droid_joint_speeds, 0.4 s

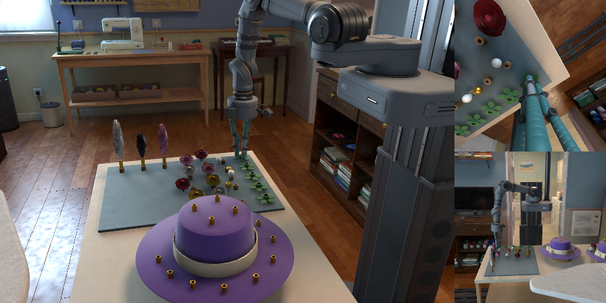R joints -6 75 69 98 -4 14 -78, 342 -328 796, 0 0 -100, 10 -99 0, 18. Torso joints 865. Camera 652 831 1336, -20 -89 -41, -98 22 0

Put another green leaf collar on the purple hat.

[-0.11, 0.07, -0.16, 0.18, 0.00, -0.03, 0.01, 0.91, 0.000]
